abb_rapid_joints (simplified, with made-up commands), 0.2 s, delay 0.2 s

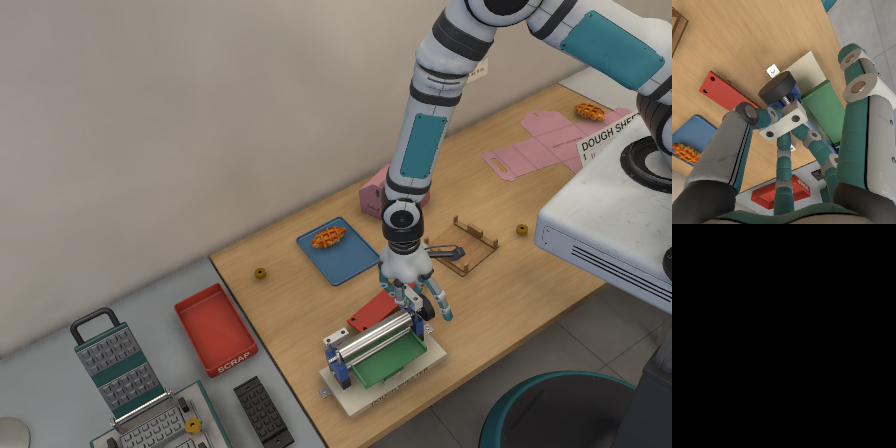R joints -42 46 119 -2 16 -33, 378 284 921, 0 -2 -100, 23 97 -2, 17, tips 0 -17 147, 89 -29 145, 10 12 146, -10 13 146, -89 -29 145. Torso joints 866. Base. Camera -137 824 1846, 58 -44 -69, -69 -71 -13
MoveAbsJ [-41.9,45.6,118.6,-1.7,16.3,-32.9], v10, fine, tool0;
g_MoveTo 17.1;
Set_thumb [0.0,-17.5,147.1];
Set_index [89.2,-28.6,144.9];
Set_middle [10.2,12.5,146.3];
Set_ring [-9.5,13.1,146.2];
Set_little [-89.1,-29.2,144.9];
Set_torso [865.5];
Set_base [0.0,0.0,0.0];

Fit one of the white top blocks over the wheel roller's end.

MoveAbsJ [-41.9,46.9,118.1,-1.8,15.6,-32.7], v40, fine, tool0;
g_MoveTo 2.3;
Set_thumb [0.0,-0.5,137.5];
Set_index [89.2,-28.6,144.8];
Set_middle [8.1,-0.5,139.3];
Set_ring [-7.6,0.2,139.3];
Set_little [-89.9,-29.3,144.8];
Set_base [-0.1,0.0,0.0];
